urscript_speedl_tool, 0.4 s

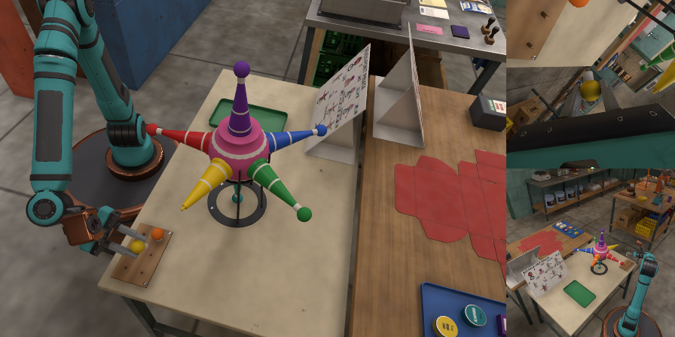R -250 786 380, 90 38 -24, 42 -55 72, 34. Base. Camera 928, 4 77 64, 100 -6 0

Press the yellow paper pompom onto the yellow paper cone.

speedl(in_tool([-0.069, 0.073, 0.030, -0.49, -0.08, 0.47]), a=5)
rq_move(255)
set_base([0.000, 0.000, 0.000])
